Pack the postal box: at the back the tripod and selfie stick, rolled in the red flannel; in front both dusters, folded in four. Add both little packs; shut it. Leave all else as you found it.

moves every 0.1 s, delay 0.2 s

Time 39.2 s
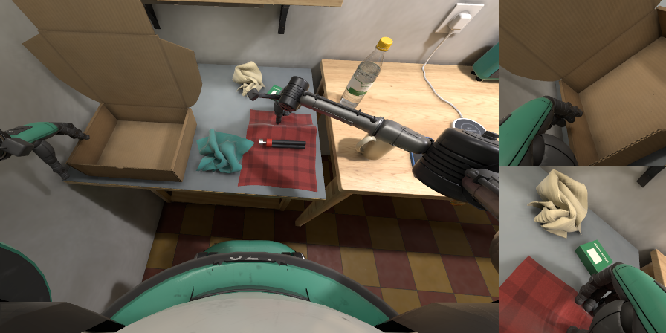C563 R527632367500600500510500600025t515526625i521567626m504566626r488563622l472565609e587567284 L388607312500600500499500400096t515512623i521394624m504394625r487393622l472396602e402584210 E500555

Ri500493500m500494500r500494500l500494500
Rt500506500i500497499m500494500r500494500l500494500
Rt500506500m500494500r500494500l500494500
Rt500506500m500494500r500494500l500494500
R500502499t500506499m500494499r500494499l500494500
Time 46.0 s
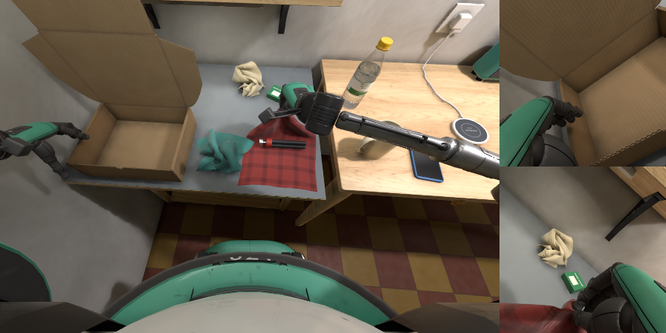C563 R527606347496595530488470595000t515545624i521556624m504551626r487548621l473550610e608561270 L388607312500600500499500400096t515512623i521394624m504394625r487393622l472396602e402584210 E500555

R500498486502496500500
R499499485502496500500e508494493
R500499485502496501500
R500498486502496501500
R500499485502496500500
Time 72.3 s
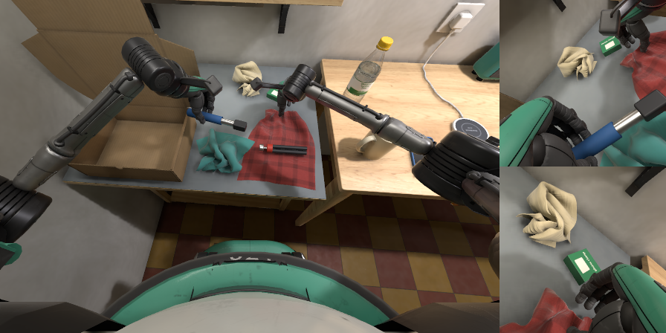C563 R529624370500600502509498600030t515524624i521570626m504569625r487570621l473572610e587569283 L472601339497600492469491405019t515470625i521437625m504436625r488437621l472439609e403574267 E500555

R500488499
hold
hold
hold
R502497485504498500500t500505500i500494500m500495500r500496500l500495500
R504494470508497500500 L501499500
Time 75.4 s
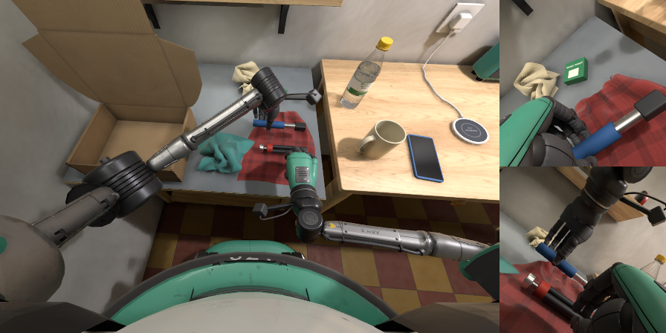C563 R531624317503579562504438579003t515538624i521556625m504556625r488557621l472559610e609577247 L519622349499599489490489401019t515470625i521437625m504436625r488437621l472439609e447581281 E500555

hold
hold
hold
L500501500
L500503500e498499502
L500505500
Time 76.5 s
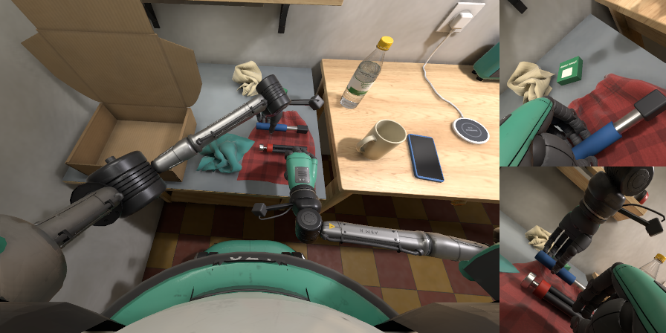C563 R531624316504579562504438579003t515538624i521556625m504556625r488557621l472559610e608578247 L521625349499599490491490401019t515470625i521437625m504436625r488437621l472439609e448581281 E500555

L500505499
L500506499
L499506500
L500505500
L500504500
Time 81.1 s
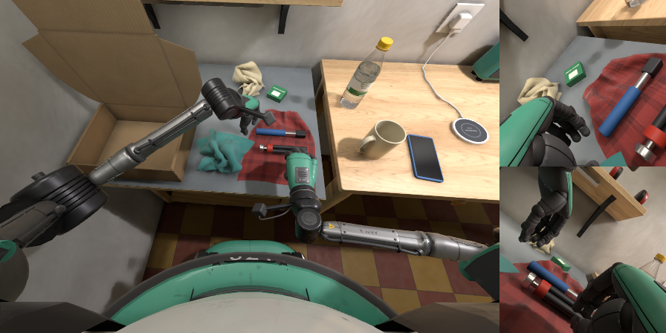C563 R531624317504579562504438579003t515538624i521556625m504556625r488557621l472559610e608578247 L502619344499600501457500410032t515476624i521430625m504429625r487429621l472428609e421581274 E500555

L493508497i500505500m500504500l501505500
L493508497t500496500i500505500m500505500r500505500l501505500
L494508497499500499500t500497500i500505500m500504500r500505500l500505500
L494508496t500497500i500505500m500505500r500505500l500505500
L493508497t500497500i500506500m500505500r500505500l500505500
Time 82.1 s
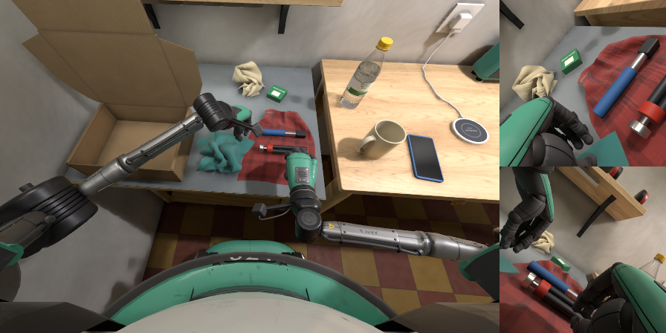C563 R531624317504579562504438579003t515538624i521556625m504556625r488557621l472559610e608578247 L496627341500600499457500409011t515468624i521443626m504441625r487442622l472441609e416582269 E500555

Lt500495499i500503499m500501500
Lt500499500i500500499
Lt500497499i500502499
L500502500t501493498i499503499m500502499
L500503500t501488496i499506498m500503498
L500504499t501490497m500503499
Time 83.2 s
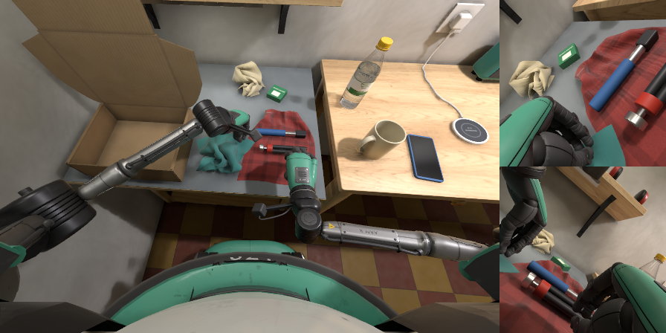C563 R531624317504579562504438579003t515538624i521556625m504556625r488557621l472559610e608578247 L495630341500600499458500409001t515460624i521445625m504445625r487443622l472441609e416583268 E500555

L500504500
L500504499501501501500
L500504499
L500504500500500500500
L500499500i499499500
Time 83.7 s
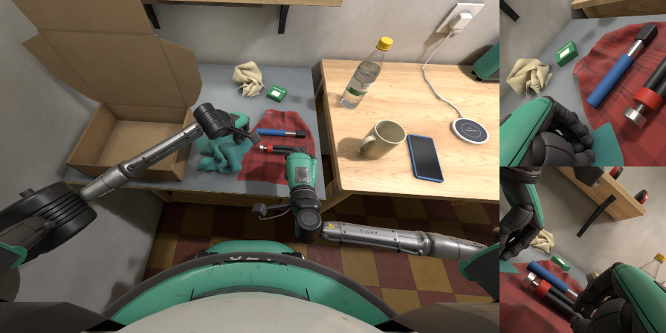C563 R531624317504579562504438579003t515538624i521556625m504556625r488557621l472559610e608578247 L495632340500600500457500410004t515463624i521444625m504444625r487443622l472441609e416584267 E500555

hold
L500500500
hold
hold
hold
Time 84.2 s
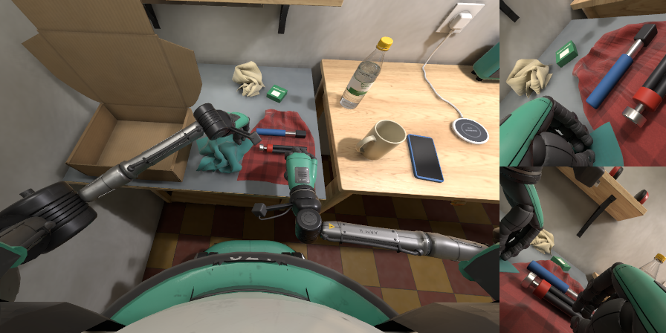C563 R531624317504579562504438579003t515538624i521556625m504556625r488557621l472559610e608578247 L495632341500600500457500410004t515463624i520444625m504444625r487443622l472441609e416584268 E500555

Li501500500
L498500500
L495500501i501500501
L492501502
L491501503
L490501503
L490501503i499500500
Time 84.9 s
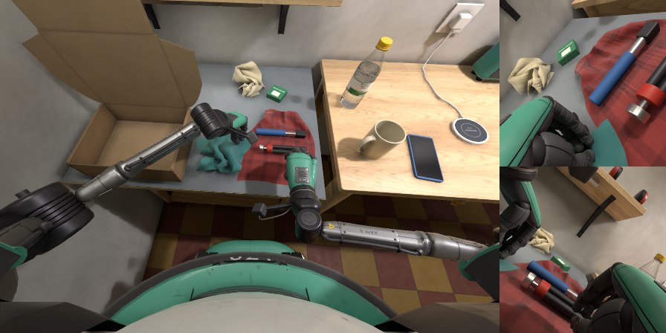C563 R531624317504579562504438579003t515538624i521556625m504556625r488557621l472559610e608578247 L493632341500600500457500410004t515463624i522444626m504444625r487443622l472441609e415583267 E500555

L491501503
L491501503
L490501503
L490501503
L491501503
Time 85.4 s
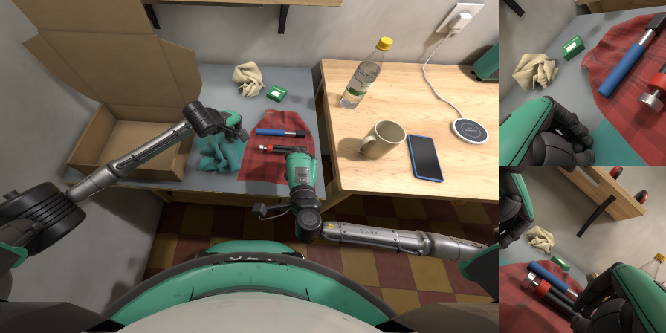C563 R531624317504579562504438579003t515538624i521556625m504556625r488557621l472559610e608578247 L489632343500600500457500410004t515463624i521444626m504444625r487443622l472441609e412582267 E500555

L491501503i500499499
L490501503
L491501503
L493501502
Lt500498499r500504500l500504500
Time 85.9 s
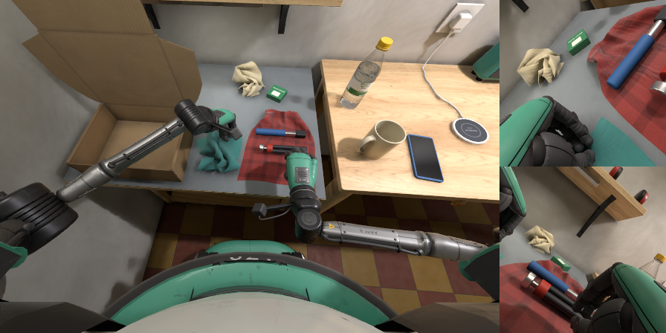C563 R531624317504579562504438579003t515538624i521556625m504556625r488557621l472559610e608578247 L484632344500600500457500410004t515463624i521444625m504444625r487443622l472441609e410581266 E500555

Lt501493498i500503499m500502499r500505500l500505500
Lt501489497i500505499m500503499
Lt501488496i500506498
L500500500m500502499
Lt501495498r500501500
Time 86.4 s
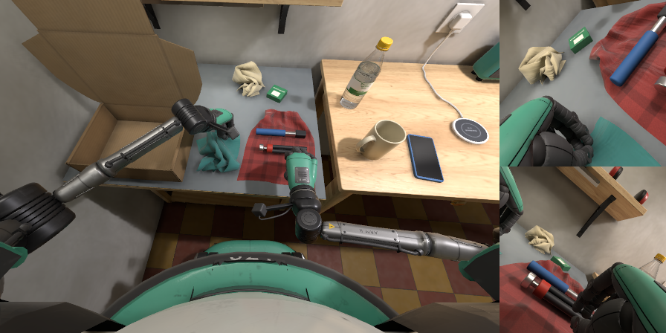C563 R531624317504579562504438579003t515538624i521556625m504556625r488557621l472559610e608578247 L483632345500600500457500410000t516456622i521445625m504446624r487448622l472446609e409580265 E500555

R499501500499500500500 L500497500t500499499i499502499m500498500r500498501l500498500
R497502501498500500500 L500491500500501500500t500512502i500492501m500491501r499488501l499492501
R496503502497501500500 L500487500500502500500t499524503i500488501m500480502r500478500l499483501
R496503503497501500500 L500486500500502500500t500526503i500482501m500484501l499479500
R497503503497500500500 L500487500500502500500i500485500m500486500r501490499l501484499
R497503503497500501500 L499487500500502500500t500509500m500493500r500493500l501491499
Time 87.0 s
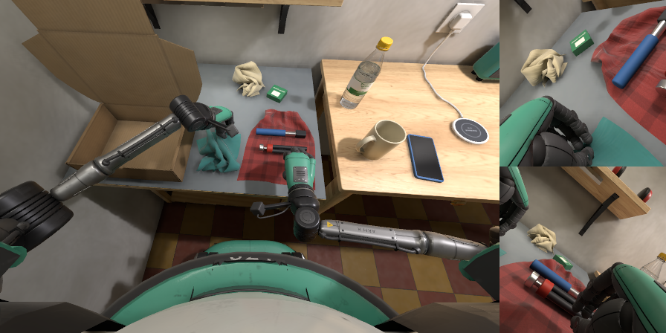C563 R530625317504580559505440580003t515538624i521556625m504556625r488557621l472559610e607579248 L483630345500600500456500410011t515464623i521439625m504438625r487438622l471439610e408580266 E500555

R497503503497501501500 L499487500r500496500l501496499
R497503503497501500500 L499487500500501500500
R498503503 L499487499500503500500
R498503503498500500500 L498487498500506500500
R498503503 L497488496500507500500
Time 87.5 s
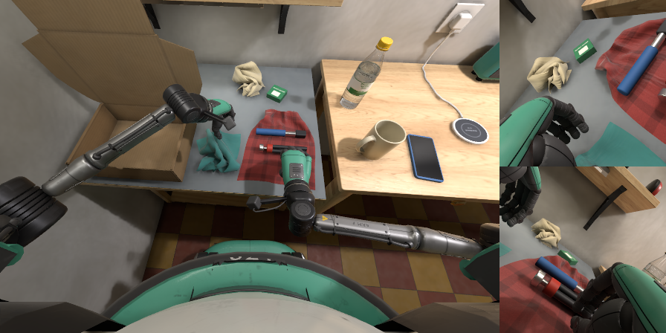C563 R528627318504584555506445583003t515538624i521556625m504556625r488557621l472559610e606580249 L482623345500600500454500411044t515482624i521424625m504424625r487424622l472422609e407577267 E500555

R498503504498500500500 L495488493500507500500
R498502504498500500500 L494488491500507500500
R498502504498500500500 L493488490500507500500
R498502504 L493488489499507500500
R499503505498500501500 L493488487499507500500
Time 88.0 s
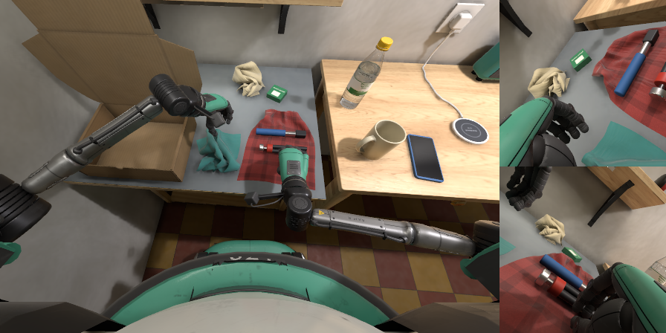C563 R527629320504585552506448585003t515538624i521556625m504556625r488557621l472559610e604581250 L480616342500600500443500418044t515483624i521424625m504424625r487423622l472421609e402574266 E500555

R499502504 L494492490500505500500
hold
L500499499
hold
hold
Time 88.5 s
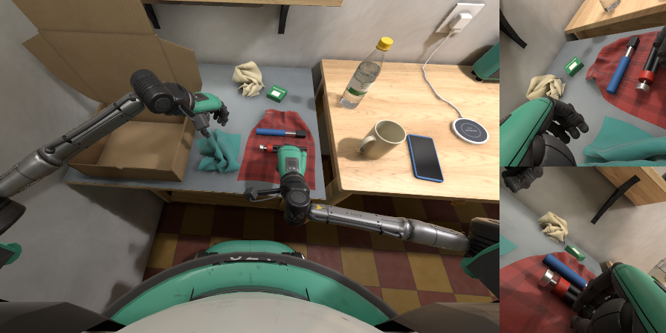C563 R526630322503587550506450586003t515538624i521556625m504556625r488557621l472559610e603581252 L477612337500600500435500424044t515483624i521424625m504424625r487423622l472421609e397570264 E500555

R500500501
R500500503
R501500505
R501500506
R500499506
R500499506
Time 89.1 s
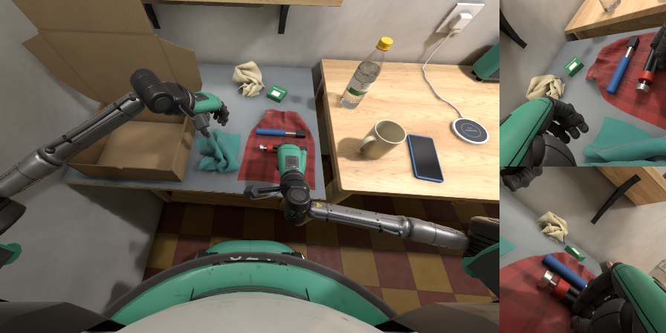C563 R527630324503587550507450586003t515538624i521556625m504556625r488557621l472559610e603581252 L477612337500600500436500424044t515483624i521424625m504424625r487423622l472421609e397570264 E500555

R501500506m500500501
R501500506
R500500506
R500500505500500499500
R501500505
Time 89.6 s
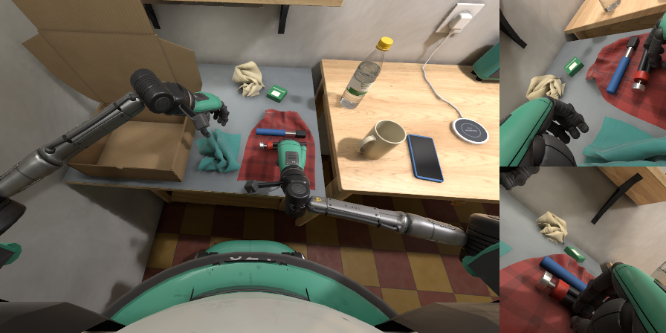C563 R527630327503587550507450586003t515538624i521556625m504556625r488557621l472559610e603581253 L477612337500600500436500424044t515483624i521424625m504424625r487423622l472421609e397570264 E500555

R501499506
R500499506
R500500506
R500500506
R500500506e499498505
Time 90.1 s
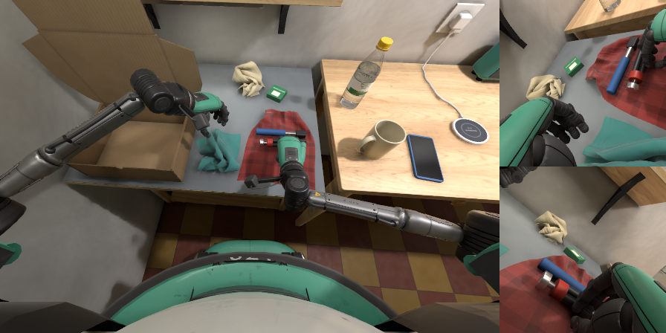C563 R527630330504587550506450587003t515538624i521556625m504556626r488557621l472559610e602581254 L477612337500600500436500424044t515483624i521424625m504424625r487423622l472421609e397570264 E500555

R500499505m500501500
R501499505
R501500506
R501500505
hold
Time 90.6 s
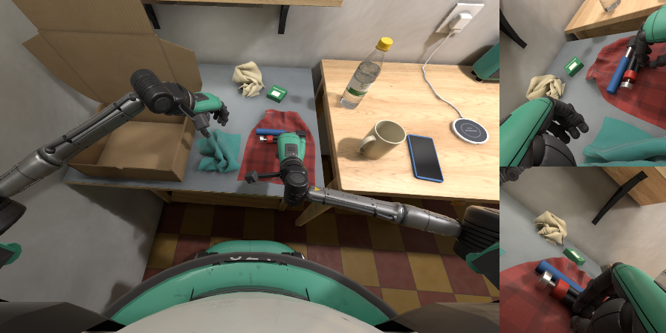C563 R527630333504587550506450587003t515538624i521556625m504556625r488557621l472559610e602580256 L477612337500600500436500424044t515483624i521424625m504424625r487423622l472421609e397570264 E500555

hold
hold
R500497498
R499494497499500500500
R499492497498500501500
R500490498497500501500
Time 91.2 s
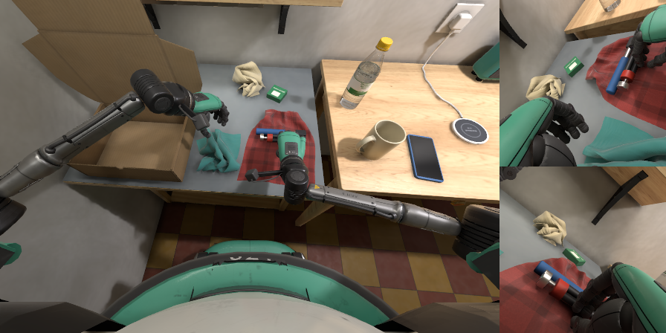C563 R527630334504587550506450586003t515538624i521556625m504556625r488557621l472559610e602580256 L477612337500600500436500424044t515483624i521424625m504424625r487423622l472421609e397570264 E500555

R500489499497500500500
R500488500497500500500
R501486506496500501500
R502484512493500501500
R502482519492500500500
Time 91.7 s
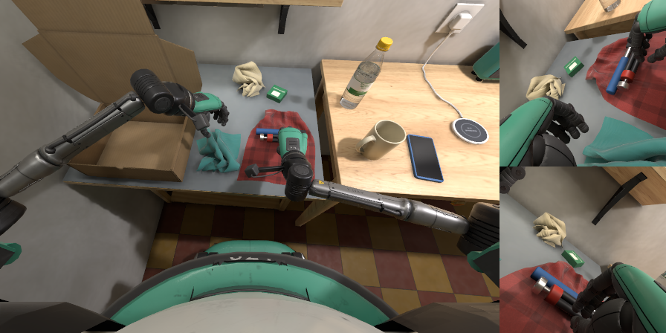C563 R527625333503589545506454589003t515538624i521556625m504556625r488557621l472559610e603579257 L477612337500600500436500424044t515483624i521424625m504424625r487423622l472421609e397570264 E500555

R503482523492500500500e499489518
R502488516
R501495506
hold
hold
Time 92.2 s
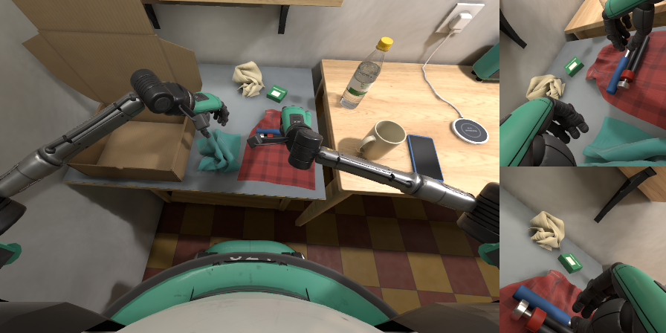C563 R528617341503594534507465594003t515538624i521556625m504556626r488557621l472559610e603574263 L477612337500600500436500424044t515483624i521424625m504424625r487423622l472421609e397570264 E500555

R501500510497501501500t500497500i500503500m500502500r500503500l500503500
R502500520493501501500t500491500i500508500m500508500r500508500l500508500
R502499524491500501500t500486500i500514500m500512500r500509500l501509500
R502498522492500501500t500483500i500517500m500515500r500512500l500513500
R502499521492501501500t500484500i500516500m500516500r500514500l500513500
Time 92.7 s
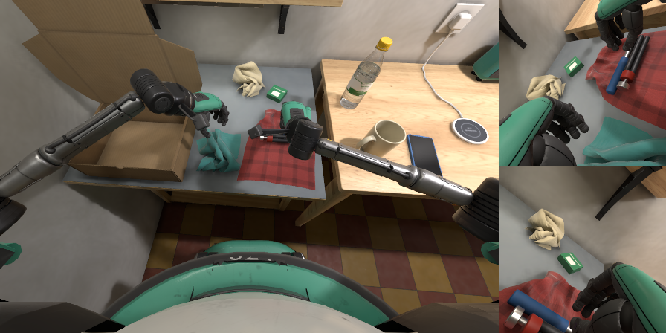C563 R529617345502595530508470595008t515535624i521559625m504559625r487559621l472562610e602574266 L477612337500600500436500424044t515483624i521424625m504424625r487423622l472421609e397570264 E500555

R502499520492501501500r500514500l500513500
R502499520492500501500l500509499
R502499520492500501500
R502501519493501500500e490493515
R502503517494501500500
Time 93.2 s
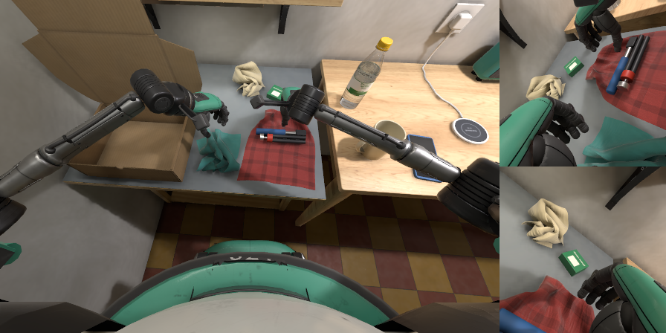C563 R530617356501599514509486599048t515515624i521579625m504579625r487579621l472580610e597572273 L477612337500600500436500424044t515483624i521424625m504424625r487423622l472421609e397570264 E500555

R501507516494500501500
R501510516494500501500
R501512516494500500500
R501513514495500501500
R501508509497500501500
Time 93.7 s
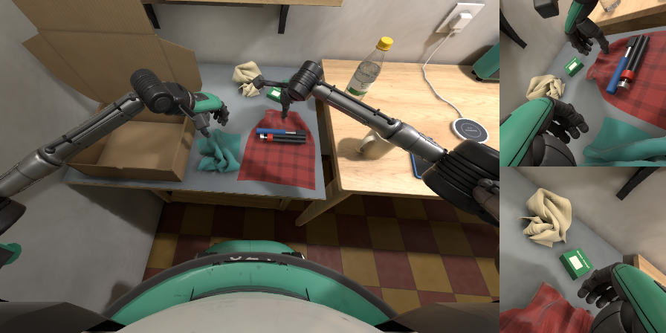C563 R530620365500600501510499600049t515514624i521579625m504579625r487580621l472582609e590570280 L477612337500600500436500424044t515483624i521424625m504424625r487423622l472421609e397570264 E500555

hold
hold
hold
R500500499
R500502499
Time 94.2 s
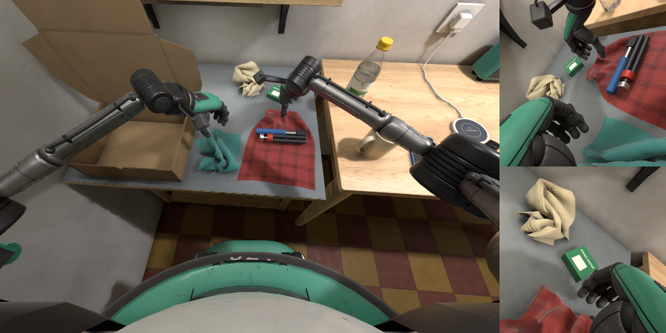C563 R531623369499600496510504599049t515514624i521579625m504579625r487580621l472582609e587570282 L477612337500600500436500424044t515483624i521424625m504424625r487423622l472421609e397570264 E500555

R501504499
R501506499500500499500
R501506498
R500505498
R501505499
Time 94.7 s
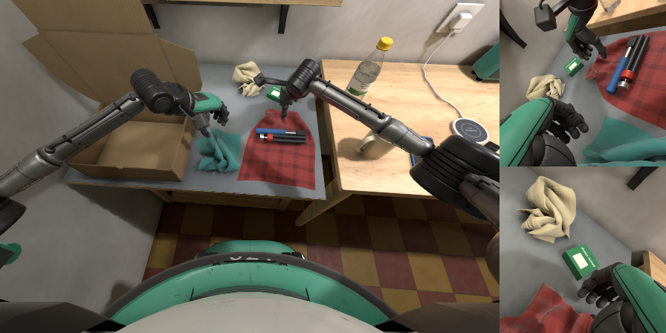C563 R531625369499600496510504599049t515514624i521579625m504579625r487580621l472582609e587570282 L477612337500600500436500424044t515483624i521424625m504424625r487423622l472421609e397570264 E500555

R501505499
R500506499
R500506499
R500505499
R500505499
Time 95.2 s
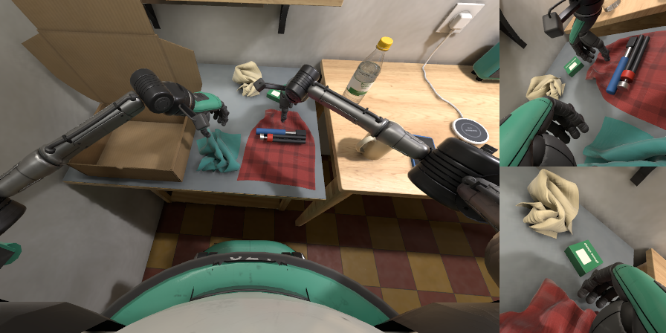C563 R531628368500600496510504599049t515514624i521579625m504579625r487580621l472582609e586571281 L477612337500600500436500424044t515483624i521424625m504424625r487423622l472421609e397570264 E500555

R500505499
R500506500
R500505500501500499500
R500505500
R500504500
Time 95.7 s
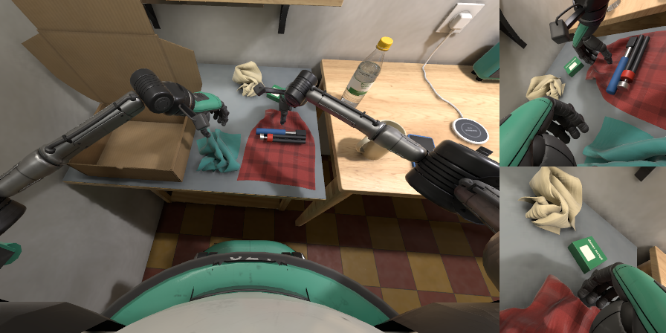C563 R531631368500600496510504599049t515514624i521579625m504579625r487580621l472582609e586572281 L477612337500600500436500424044t515483624i521424625m504424625r487423622l472421609e397570264 E500555

R500499500m500501500
Ri500501500
hold
hold
hold
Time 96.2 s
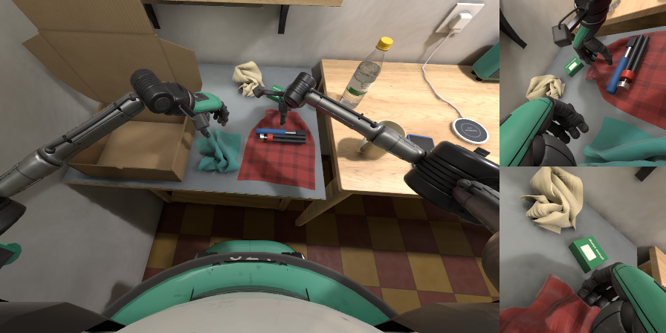C563 R531631368501600497510503600050t515514624i521579625m504579625r487580621l472582609e585573280 L477612337500600500436500424044t515483624i521424625m504424625r487423622l472421609e397570264 E500555

hold
Rt500504500i500497500m500497500r500497500l500495500
Rt500505500i500495500m500495500r500495500l500494500
Rt500505500m500495500l500494500
R501500499t500504500i500495500m500495500r500495500l500494500
Rt500504500i500495500m500495500r500495500l500494500
R500501500t500504500m500495500r500495500l500494500
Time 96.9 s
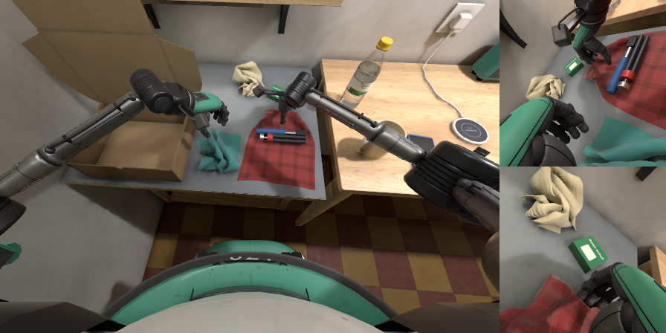C563 R531631368501600497510503600041t515518624i521575625m504575625r487576621l472577609e585572280 L477612337500600500436500424044t515483624i521424625m504424625r487423622l472421609e397570264 E500555

Rt500504500i500496500m500495500r500495500l500495500
Rt500504500i500496500m500495500r500495500l500495500
Rt500504500i500495500m500495500r500495500l500495500
R500501499t500504500m500495500r500495500l500495500
R500502499t500505500i500494500m500495500r500495500l501495500
